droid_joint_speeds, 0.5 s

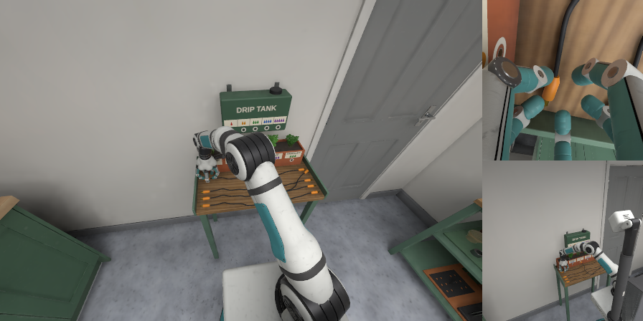R joints -24 44 77 2 58 -118, 646 275 46, 0 3 -100, -78 62 2, 40, tips 0 -28 147, 27 -9 147, 17 23 147, -16 23 147, -27 -8 147. Torso joints 580. Base. Camera 25 177 732, 72 -10 -68, -14 -99 0

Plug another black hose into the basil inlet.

[0.00, 0.05, 0.07, -0.03, -0.18, 0.00, 0.77, 0.000, 0.008, 0.001, -0.007, 0.004, 0.001, -0.005, -0.004, 0.000, 0.005, -0.007, -0.001, 0.007, 0.001, 0.001, 0.000, 0.000, 0.000, 0.000]
